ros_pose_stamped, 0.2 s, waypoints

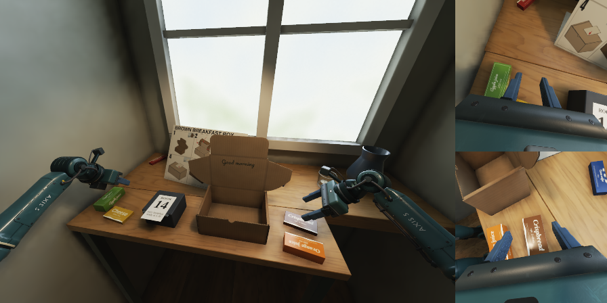R 550 -197 1002, 18 60 -78, 96 -28 0, 82. L 543 540 1022, 63 2 -78, 4 -100 1, 38. Base. Camera 119 15 1430, 87 15 -46, 17 -99 0
right_pose: {position: {x: 0.5505, y: -0.1967, z: 1.0017}, orientation: {x: -0.754, y: -0.566, z: -0.268, w: 0.199}}
right_gripper: {position: 0.0820}
left_pose: {position: {x: 0.5429, y: 0.5403, z: 1.0221}, orientation: {x: -0.942, y: -0.021, z: -0.335, w: 0.005}}
left_gripper: {position: 0.0380}
base: {forward: 0.0000, left: 0.0000, turn_left: 0.000}

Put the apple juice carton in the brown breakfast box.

right_pose: {position: {x: 0.5507, y: -0.1966, z: 1.0019}, orientation: {x: -0.754, y: -0.565, z: -0.271, w: 0.198}}
left_pose: {position: {x: 0.5334, y: 0.6174, z: 1.0168}, orientation: {x: -0.942, y: -0.021, z: -0.336, w: 0.005}}
left_gripper: {position: 0.0738}
base: {forward: 0.0000, left: 0.0002, turn_left: 0.000}
